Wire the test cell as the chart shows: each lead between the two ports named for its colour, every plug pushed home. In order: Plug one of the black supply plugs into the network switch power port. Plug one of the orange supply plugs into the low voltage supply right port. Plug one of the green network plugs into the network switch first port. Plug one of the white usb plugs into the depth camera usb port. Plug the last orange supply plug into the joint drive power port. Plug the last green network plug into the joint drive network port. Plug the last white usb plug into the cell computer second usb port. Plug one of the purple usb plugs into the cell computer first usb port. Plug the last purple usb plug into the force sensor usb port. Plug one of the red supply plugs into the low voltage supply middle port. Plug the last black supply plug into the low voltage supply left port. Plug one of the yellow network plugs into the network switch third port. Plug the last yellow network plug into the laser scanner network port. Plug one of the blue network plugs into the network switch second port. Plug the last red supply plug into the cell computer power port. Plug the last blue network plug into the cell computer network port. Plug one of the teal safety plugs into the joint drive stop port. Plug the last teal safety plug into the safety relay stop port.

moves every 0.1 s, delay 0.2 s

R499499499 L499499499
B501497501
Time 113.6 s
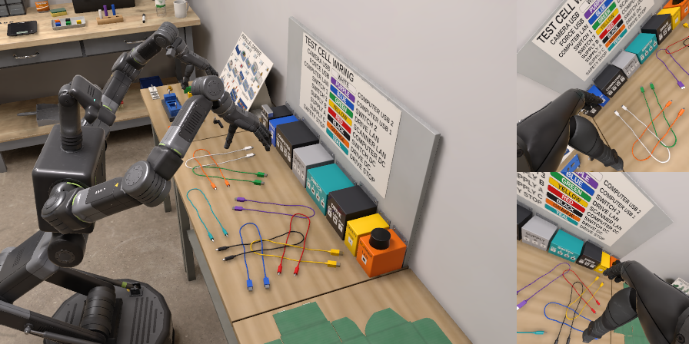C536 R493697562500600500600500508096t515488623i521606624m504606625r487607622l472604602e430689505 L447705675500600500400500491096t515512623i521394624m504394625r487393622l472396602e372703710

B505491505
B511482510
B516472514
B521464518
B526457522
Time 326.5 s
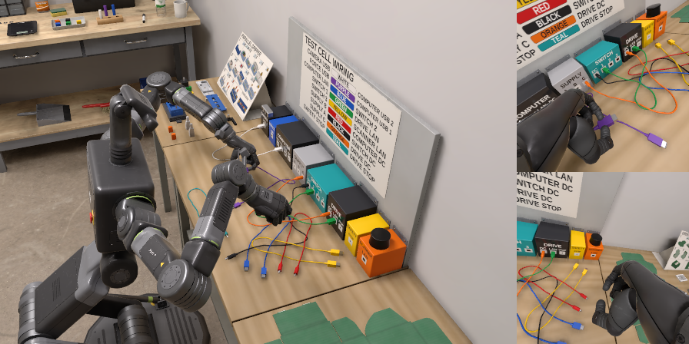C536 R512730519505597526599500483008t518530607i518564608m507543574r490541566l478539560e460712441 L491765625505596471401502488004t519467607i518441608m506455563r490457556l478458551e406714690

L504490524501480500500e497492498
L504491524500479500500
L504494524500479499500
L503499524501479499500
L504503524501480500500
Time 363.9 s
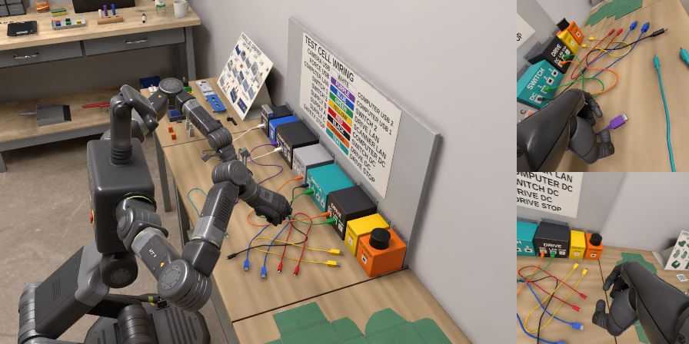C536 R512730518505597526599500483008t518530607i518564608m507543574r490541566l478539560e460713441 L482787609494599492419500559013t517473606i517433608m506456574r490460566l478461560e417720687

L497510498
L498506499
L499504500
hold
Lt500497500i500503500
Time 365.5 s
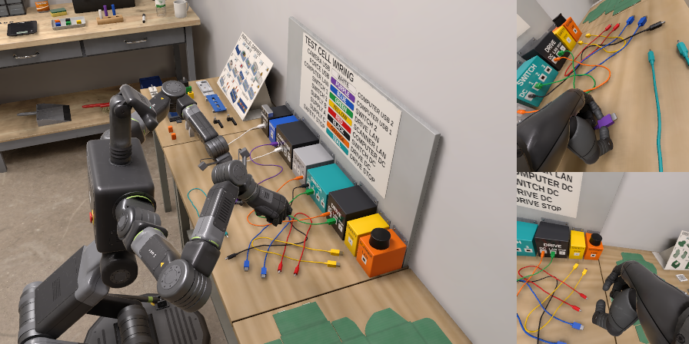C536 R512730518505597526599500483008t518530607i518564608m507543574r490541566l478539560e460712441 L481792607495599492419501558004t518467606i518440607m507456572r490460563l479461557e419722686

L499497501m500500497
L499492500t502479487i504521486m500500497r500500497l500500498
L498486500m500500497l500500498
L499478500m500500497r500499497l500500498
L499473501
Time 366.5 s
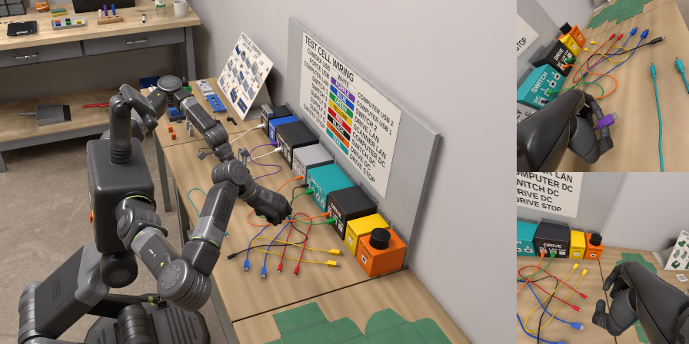C536 R512730518505597526599500483008t518530607i518564608m507543574r490541566l478539560e460712441 L481780607494599492419500558004t519467607i519441608m507456563r490458556l479459551e416716687

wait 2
L500497505500496501500
L500495511500492501500
L501492518499486500500e487495505
L502490523499482500500e483494507
L502488526499480500500e481493507
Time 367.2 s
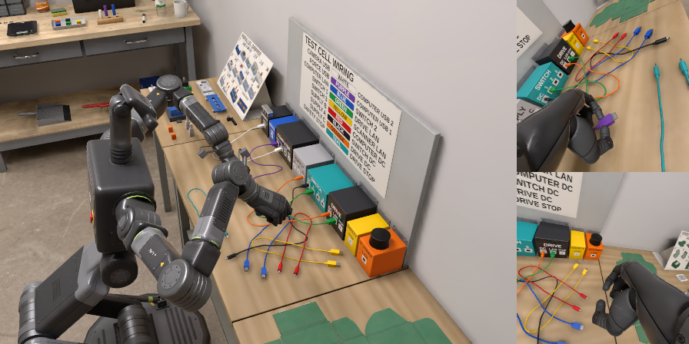C536 R512730518505597526599500483008t518530607i518564608m507543574r490541566l478539560e460712441 L481778610494599491415500552004t519467607i519441608m507455562r490457556l478458551e414715688

L503488527499479500500
L502489527499479500500
L502489527499480500500
L503488527500480500500
L503489527500479500500
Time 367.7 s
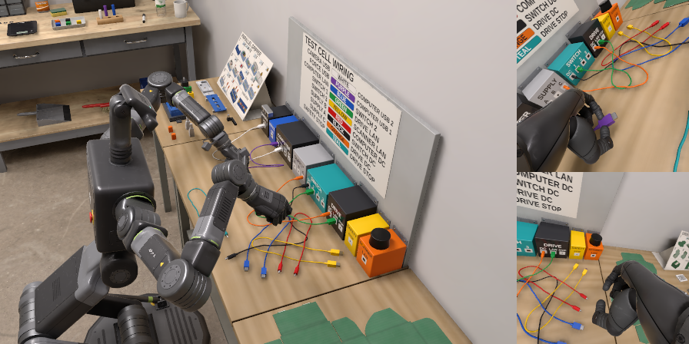C536 R512730519505597526599500483008t518530607i518564608m507543574r490541566l478539560e460712441 L483773622498599487402500520004t519467607i519441608m507455562r490457556l478458551e405714691

L503488526499479500500
L502488527499479500500
L502488527499479500500
L502489527500479500500e494495500
L503489526500479500500e494493501
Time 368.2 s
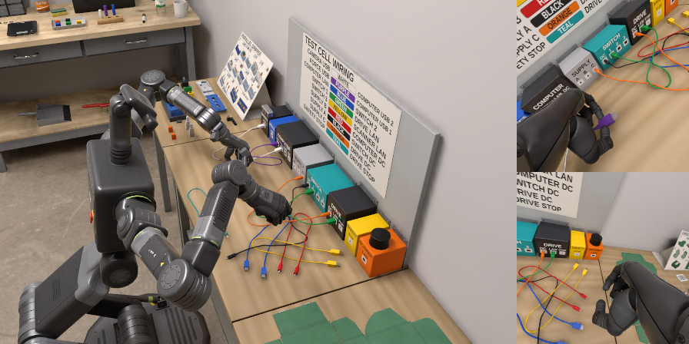C536 R512730519505597526599500483008t518530607i518564608m507543574r490541566l478539560e460712441 L484768636502599486401500485004t519467607i519441608m507455562r490457556l478458551e400713692

L503489526500480499500e497495499
L503488526499479499500e498496499
L502490526499479500500e498496500
L502493526499479500500e500496499
L503498526500480499500e502498499
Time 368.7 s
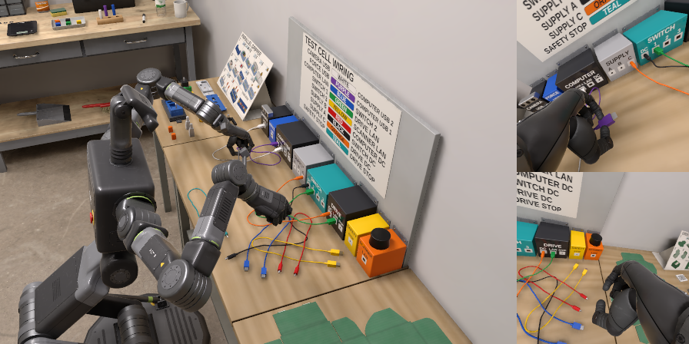C536 R512730519505597526599500483008t518530607i518564608m507543574r490541566l478539560e460713441 L486763649508599486413500451004t519467607i519441608m507455562r490457556l478458551e398711692

L503504526500479499500e504500499
L503506526500479499500
L502509526500479499500
L502508526500479499500
L502508526500479499500
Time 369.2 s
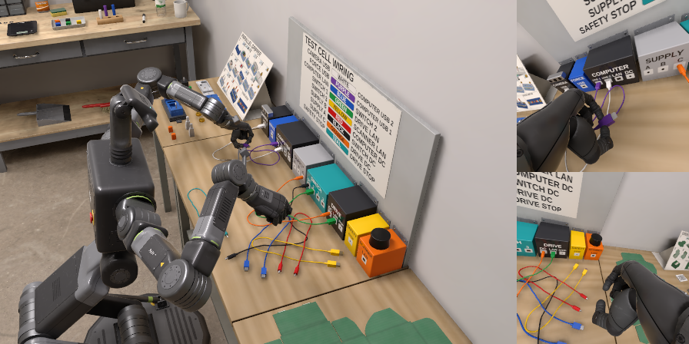C536 R512730519505597526599500483008t518530607i518564608m507543574r490541566l478539560e460713441 L488764662514598489436500424004t519467607i519441608m507455562r490457556l478458551e399711692

L502508526500479499500
L502508526500479499500
L503507526500479499500t500479486e510500497
L503507526500480499500e511498496
L503507526500480499500
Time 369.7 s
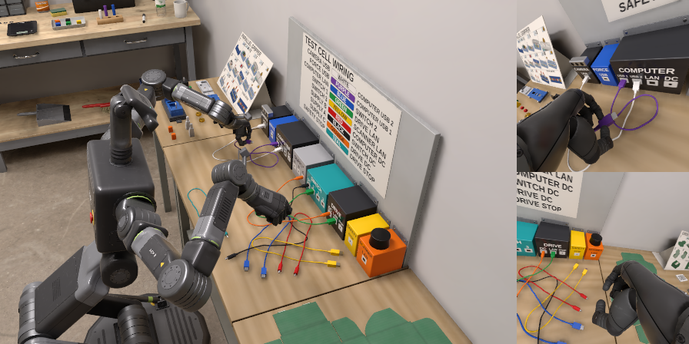C536 R512730519505597526599500483008t518530607i518564608m507543574r490541566l478539560e460713441 L490768675518598494467501406004t519467607i519441608m507455562r490457556l478458551e403712691

L502508525500479499500
L502508525500479499500
L503507525501479499500i504522484
L503507526501479499500
L504508524501480499500
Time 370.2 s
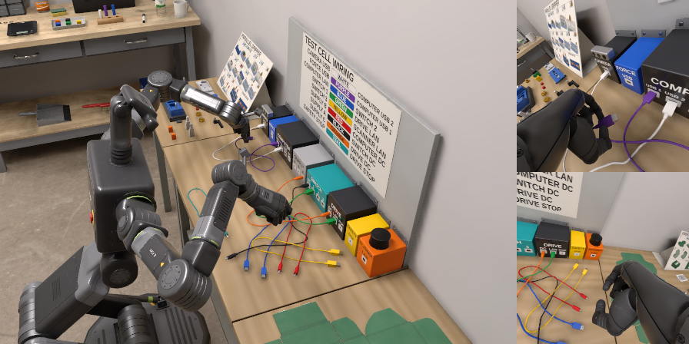C536 R512730519505597526599500483008t518530607i518564608m507543574r490541566l478539560e460713441 L492773688521598501501500400004t517467606i519440609m507455562r490457556l478458551e409714689

L506508523500482499500
L512509519500488499500e520502491
L518510515501494499500e521503490
L523510512501498500500
L524510510
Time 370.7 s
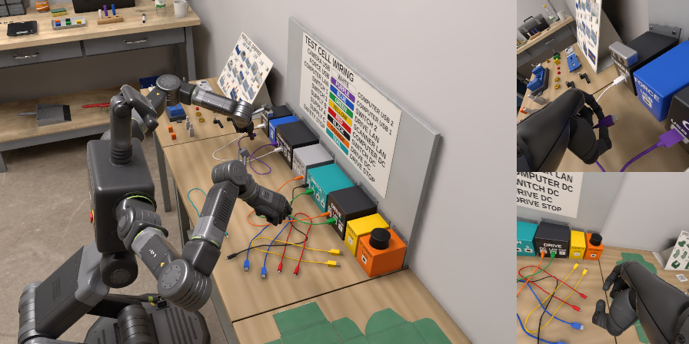C536 R512730519505597526599500483008t518530607i518564608m507543574r490541566l478539560e460713441 L496777699521598507529501404004t517466606i519440609m507455562r490457556l478458551e418716686

L520508507
L514506505500500499500
L507503503
hold
hold
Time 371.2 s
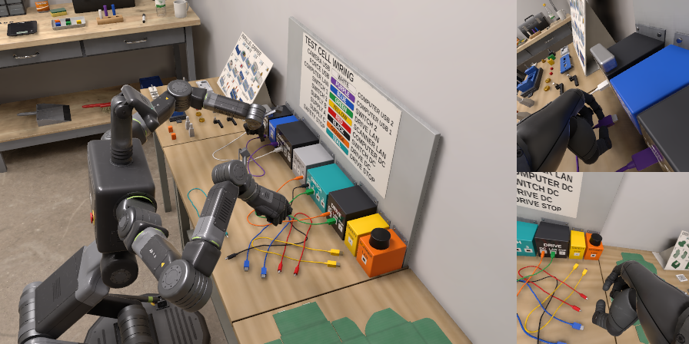C536 R512730519505597526599500483008t518530607i518564608m507543574r490541566l478539560e460713441 L506782703520598507530501405004t517466606i519440609m507455562r490457556l478458551e426719681

Lt503480487i504522483
hold
L500499500500499501500
L501498500500496503500
L504498501500493506500
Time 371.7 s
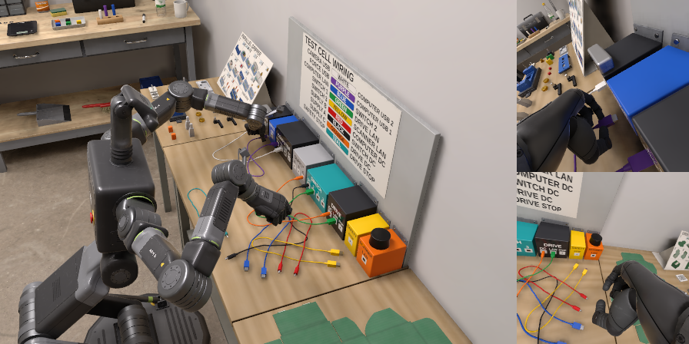C536 R512730519505597526599500483008t518530607i518564608m507543574r490541566l478539560e460713441 L506782703521598508531501405004t517467606i519440609m507455562r490457556l478458551e427719681

L506498502500490509500
L507498501499490509500
L506498501499493507500
L504498501499496503500
L503498502498499500500
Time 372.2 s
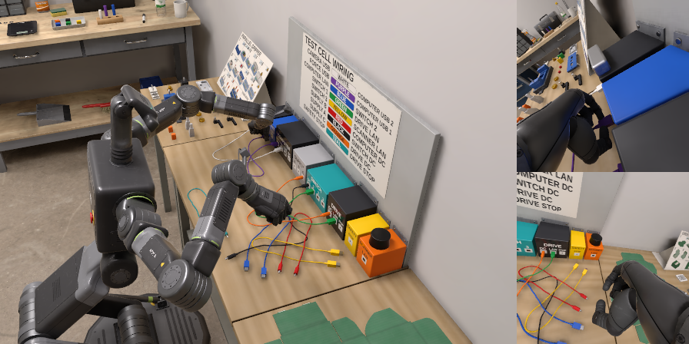C536 R512730519505597526598500483008t518530607i518564608m507543574r490541566l478539560e460713441 L508782704508599508542504410004t517467606i519440609m507455562r490457556l478458551e438722672

L502499501497500499500
L502499501497500498500
L502499501499499499500
L502499500502499500500
L502499500506499502500
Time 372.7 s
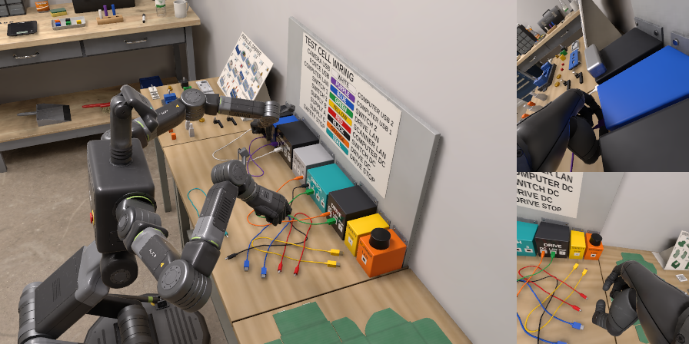C536 R512730519505597526599500483008t518530607i518564608m507543574r490541566l478539560e460713441 L510782704507600505545501410004t517467606i518440609m507455562r490457556l478458551e439723671

L502499500507498502500
L502499500506498502500
L502499500502498500500
L502498500498499498500
L502498501494499497500
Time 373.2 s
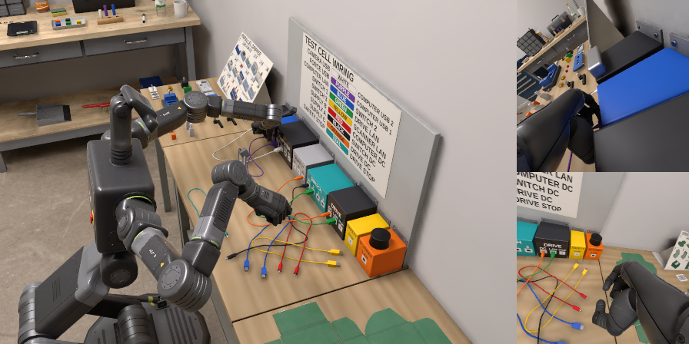C536 R512730518505597526599500483008t518530607i518564608m507543574r490541566l478539560e460713441 L510782704504599512547509412004t516466606i518440609m507455562r490457556l478458551e442724668

L502498501
L502498501497500498500
L503498501500500499500
L503498501502500500500
hold
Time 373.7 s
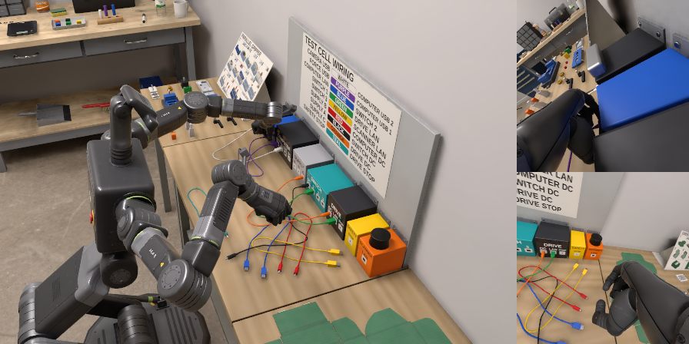C536 R512730519505597526599500483008t518530607i518564608m507543574r490541566l478539560e460713441 L510782704506600507549503413004t516466606i518440609m507455562r490457556l478458551e442724668

hold
L502499501501501500500
Lt505480488
hold
hold
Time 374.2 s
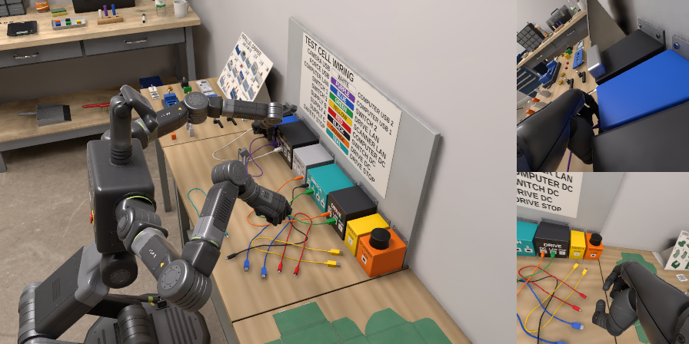C536 R512730518505597526599500483008t518530607i518564608m507543574r490541566l478539560e460713441 L510782704505599509549505413004t515466606i518440609m507455562r490457556l478458551e443724667

Lt505484490i504519486r500499500
L501499500t504487493i503516489
L500499500501500498500t505490495i503514491
L499499501503500496500t504491496i502512492e494494506
L499499501505500491500t504493497i502511493
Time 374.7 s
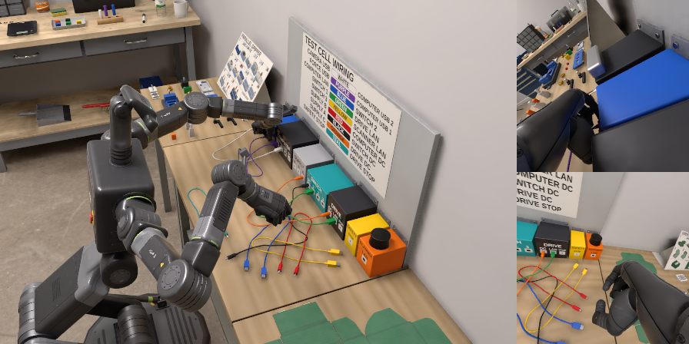C536 R512730518505597526599500483008t518530607i518564608m507543574r490541566l478539560e460713441 L510782704505599509549506413004t516467606i519440609m507455562r490457556l478458551e442724668

L499498502507501487500t502493497i502509494
L499499501508501485500t502494497
L499499501509501484500i501508495
L499499501509501484500t502494497
L499499501508501484500
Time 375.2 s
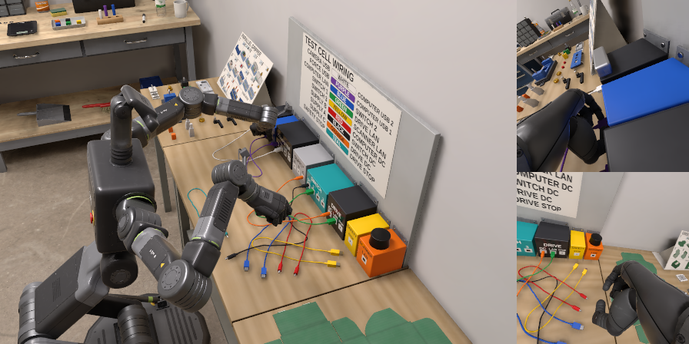C536 R512730518505597526599500483008t518530607i518564608m507543574r490541566l478539560e460713441 L511782704523595519549506413005t517468607i518441608m507455562r490457556l478458551e434721675

L499499501506501487500t502495498i501507496
L499499500504501490500e492498506
hold
hold
hold
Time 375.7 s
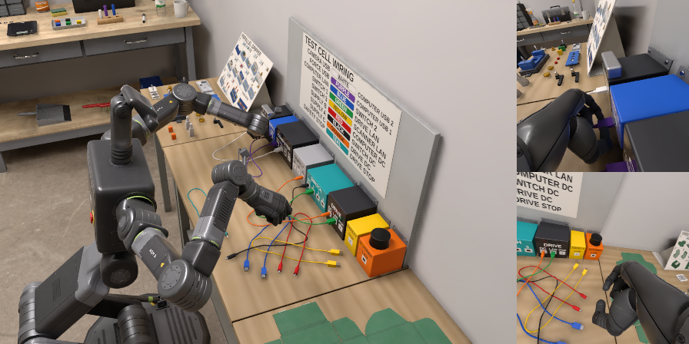C536 R512730519505597526599500483008t518530607i518564608m507543574r490541566l478539560e460713441 L511782705542586529549505413005t518468607i518441608m507455562r490457556l478458551e429721680

Lt501493497i501508496m500500501
Lt501490495i502511494
Lt501489494i502511493
Lt501491496i502510495
Lt501497499i501503499
Lt500501500i500499500
L499499500t500502500
Lt500503500i499498499
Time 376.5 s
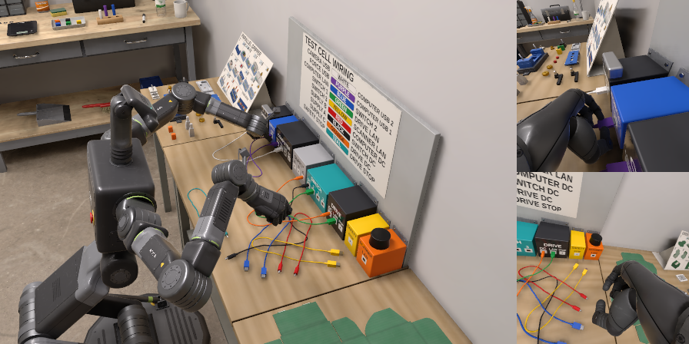C536 R512730519505597526599500483008t518530607i518564608m507543574r490541566l478539560e460713441 L511782705543586529549505413005t518468607i518441608m507455563r490457556l478458551e429721680

Lt500503501i499498500
Lt500503500i500496500
Lt500501499i500496500m500501503r500501502l500501501
Li500497500m500500506r500502506l500501503
Lm500500506r500501504l501503504
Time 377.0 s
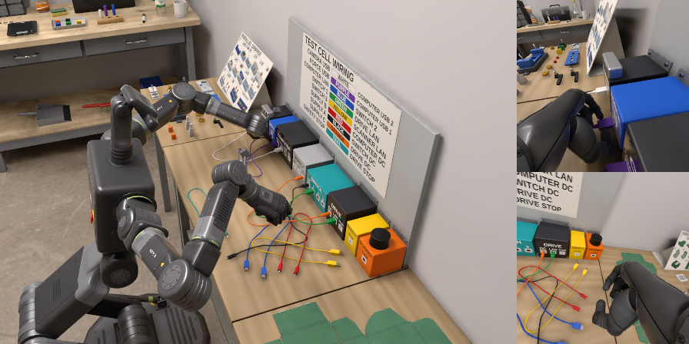C536 R512730519505597526599500483008t518530607i518564608m507543574r490541566l478539560e460713441 L511782705543586529549505413011t518472607i518436608m507455564r490457556l478458551e429721680

Lm500500506r500502506l501501505
L498499500499501502500m500501505r500501505
L497500500497503504500r500502503l500500503
L495499500494506507500m500501502r500500502
L494500499492508510500l500500502
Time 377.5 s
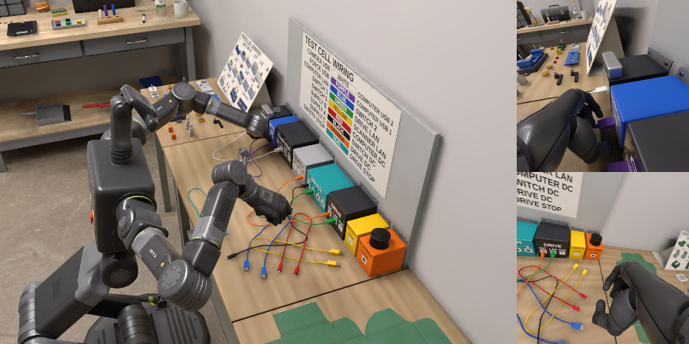C536 R512730519505597526599500483008t518530607i518564608m507543574r490541566l478539560e460713441 L511782704541587527548505412011t518472606i518435608m507456573r490460565l479460557e429720680

L493500499492509510500r500500501
L492500499493508509500
L493499499495505506500
L495499498497503504500
L496500499
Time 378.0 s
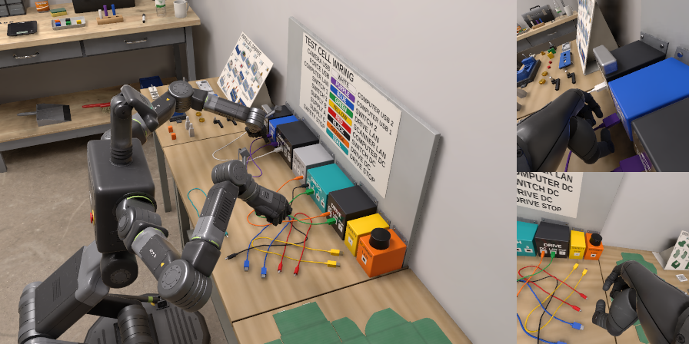C536 R512730519505597526599500483008t518530607i518564608m507543574r490541566l478539560e460713441 L508782703530595512536500407011t518472606i518435608m507457574r490460566l478460559e426719682

hold
hold
Lt499497500i500503500
Lt499495500i500505500
hold
Lt500497500i500505500
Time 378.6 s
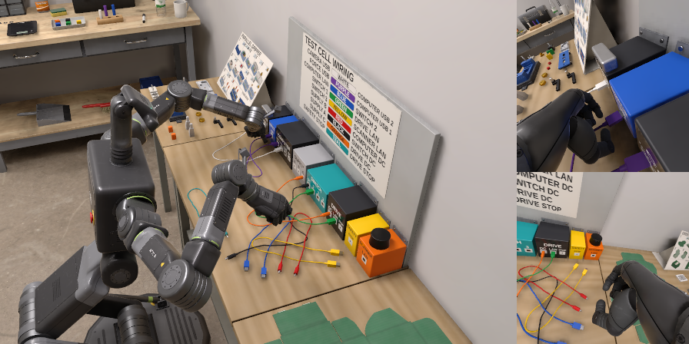C536 R512730519505597526599500483008t518530607i518564608m507543574r490541566l478539560e460713441 L507783703529595510535500406009t518471606i518436608m507457574r490460566l478460559e425719682

Li501505500
Lt501498500i501505500
Lt501498500i501505500
Lt500497500i500505500
Lt500497500i500505500
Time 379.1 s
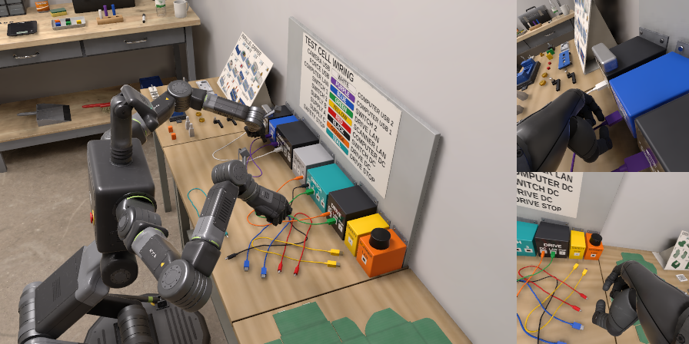C536 R512730519505597526599500483008t518530607i518564608m507543574r490541566l478539560e460713441 L507783703529595511535500406001t518466606i519444608m507457574r490460566l478460559e425719682

Lt500499499i500502499
Lt500494497i501506496m500499498r500499498l501500499
Lt501490494i502510493m500500497r500500497l501500497
L500499500t501489494i502511493m500500497
L501499500m500500497r500500497
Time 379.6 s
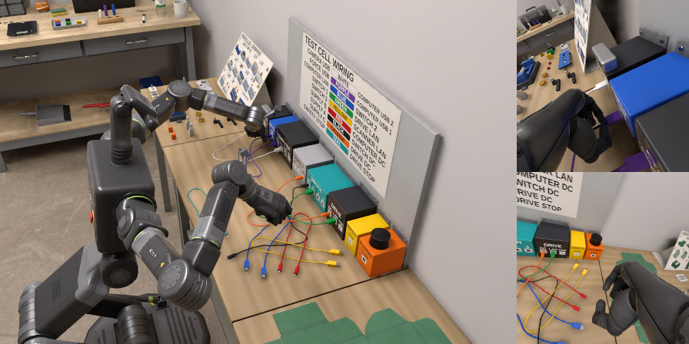C536 R512730519505597526599500483008t518530607i518564608m507543574r490541566l478539560e460713441 L507783703529595511535500406000t518464606i519447608m507456573r490460565l479460559e425719682

L503498500t501489494i501511493m500500497r500500497l500500498
L505498500m500500497l500500498
L508498501m500500497r500500497l500499498
L509499502m500500497l500499498
L510499502
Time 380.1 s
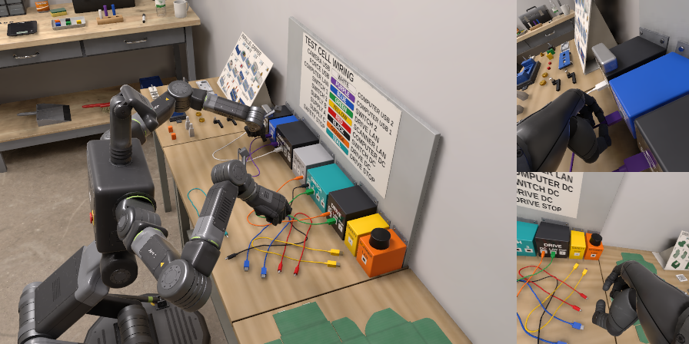C536 R512730519505597526599500483008t518530607i518564608m507543574r490541566l478539560e460713441 L507783703528595511535500406000t517463605i519447608m507457568r490460561l479460555e426720681

L510499502m500500497r500499498l500499498
L509499502
hold
Lm500499499r499499499l500499499
hold
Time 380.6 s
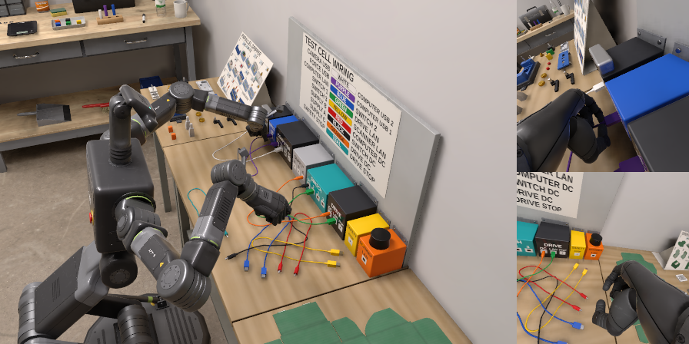C536 R511730519505597526599500483008t518530607i518564608m507543574r490541566l478539560e460713441 L509783704528595511535500407000t516463605i519447608m507456564r490459558l478459552e428720680

hold
L505498501m500499500r500499499
L504498501
L502499501500500500500
L501499501t503490495
Lt502494497i501506496m500500502r500500502l501501501
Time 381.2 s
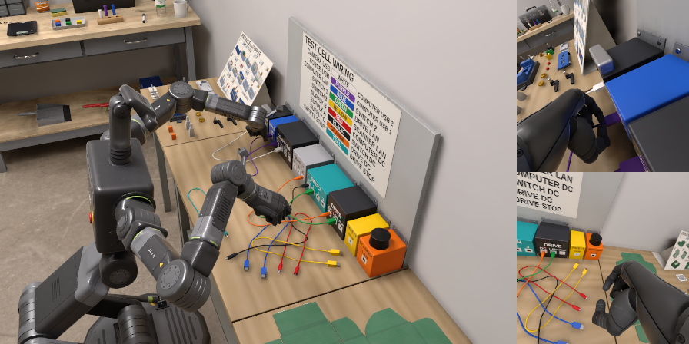C536 R512730518505597526598500483008t518530607i518564608m507543574r490541566l478539560e460713441 L508783704529595511535500406000t516463605i519447608m507455563r490458556l478458551e427720681

Lt502503501i500495499m500501506r500501504l501502505
Lt501508502i498487500m499502509r500502508l501503507
Lt501509503i498487501m500501505l500501503
Lt501509503i499489501m500500502r500501504l500500502
Lt501504500i500497500m500500502r500500502l500500502
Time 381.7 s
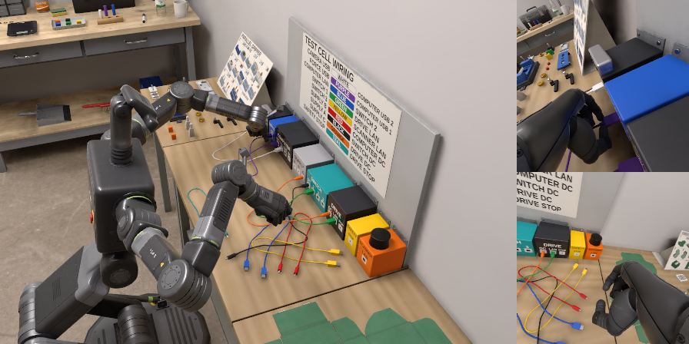C536 R512730519505597526598500483008t518530607i518564608m507543574r490541566l478539560e460713441 L509783704528595511535500406008t517470607i518437608m506457571r490460563l479461557e427720681

Lt500501499m500500504r500500502l500500502
L498498500t500499498
L498496499l500500501e500495499
L496492499
L493486497
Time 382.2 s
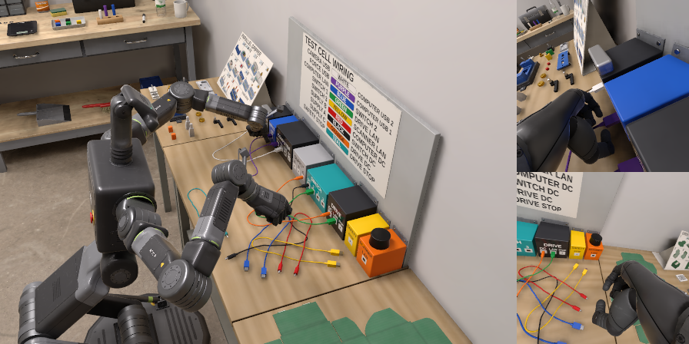C536 R512730519505597526599500483008t518530607i518564608m507543574r490541566l478539560e460713441 L509783704528595511535500406013t518473606i518433608m507457574r490460566l478460559e427720681

L487483496
L481480493
L474480492
L469480490
L468481489e474488511
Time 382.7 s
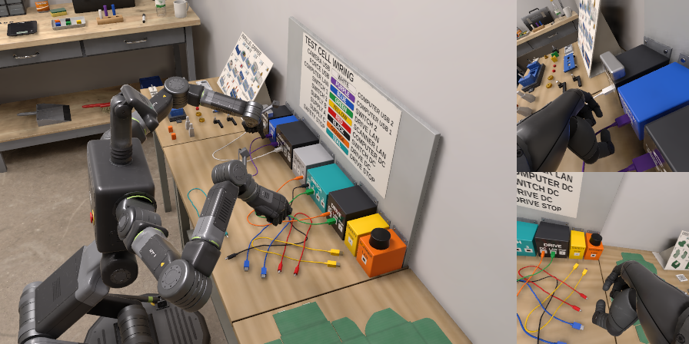C536 R512730519505597526599500483008t518530607i518564608m507543574r490541566l478539560e460713441 L502775702529595511535500406013t518473606i518434608m507456574r490460566l478460559e420715684

L474485490
L481489493
L490494496
L496497499
hold
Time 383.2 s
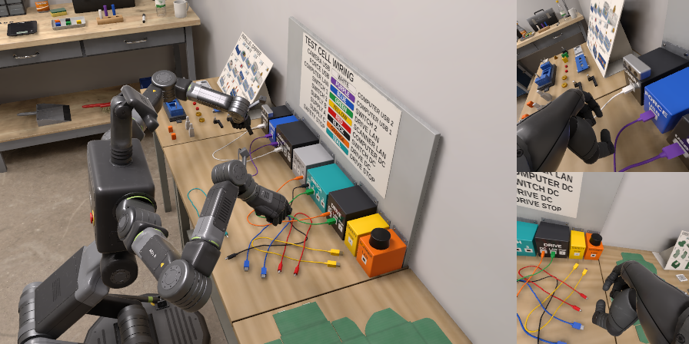C536 R512730519505597526599500483008t518530607i518564608m507543574r490541566l478539560e460713441 L491768698529595511535500406013t518473606i518434608m507456574r490460566l478460559e411712688

hold
hold
hold
L499499499
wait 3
B500499500
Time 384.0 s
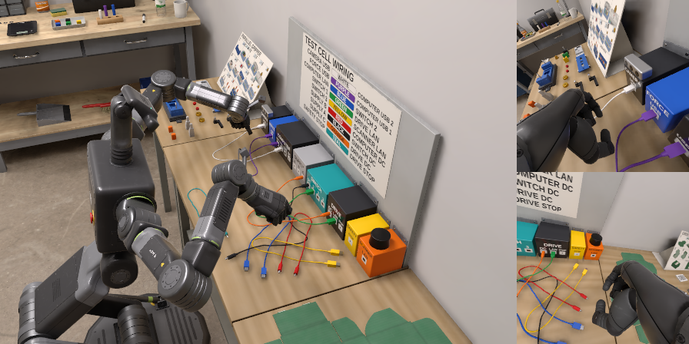C536 R512730519505597526599500483008t518530607i518564608m507543574r490541566l478539560e460713441 L491768697528595511535500406013t518473606i518434608m507456574r490460566l478460559e411711688

B500494500
B500484500
B500472501
B500461501
B500452501
B500445501
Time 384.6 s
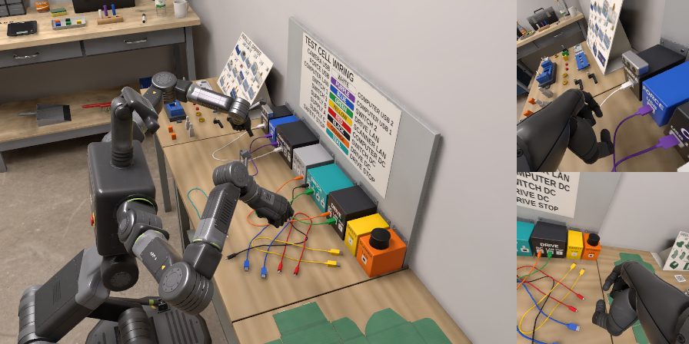C536 R515730512505597525599500483008t518530607i518564608m507543574r490541566l478539560e464713431 L493769691528595510536500407013t518473606i518434608m507456574r490460566l478460559e415711678

B501441501
B501437501
B500437501
B500438501
B500442501
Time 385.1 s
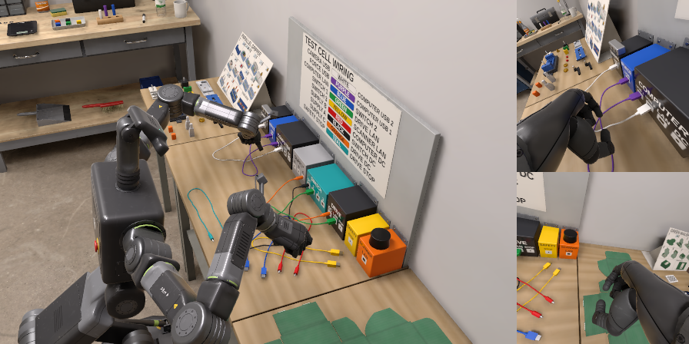C536 R526730483504597525599500483008t518530607i518564608m507543574r490541566l478539560e475713402 L504769661528595511536500407013t518473606i518434608m507456574r490460566l478460559e425712648

B500449501
B500457501
B501467501
B501477500
B500489500
